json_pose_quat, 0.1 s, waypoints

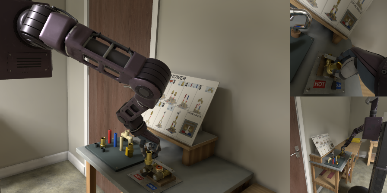R 434 -195 80, 0 0 -100, 94 -34 0, 17, tips 13 24 104, 20 53 106, 5 53 105, -9 35 47, -18 35 43. Base. Camera -124 -842 513, 61 76 -23, 79 -62 6
{"arm": {"position": [0.434, -0.195, 0.080], "rotation": [0.000, -0.818, -0.575, 0.001], "gripper": 0.017, "thumb": [0.013, 0.024, 0.104], "index": [0.020, 0.053, 0.106], "middle": [0.005, 0.053, 0.105], "ring": [-0.009, 0.035, 0.047], "little": [-0.018, 0.035, 0.043]}, "base": [0.000, 0.000, 0.000]}

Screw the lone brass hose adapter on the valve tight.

{"arm": {"position": [0.433, -0.193, 0.078], "rotation": [0.000, -0.939, -0.343, 0.002], "gripper": 0.002, "thumb": [0.015, 0.039, 0.099], "index": [0.018, 0.041, 0.102], "middle": [0.005, 0.045, 0.102], "ring": [-0.008, 0.035, 0.048]}, "base": [0.000, -0.001, 0.000]}
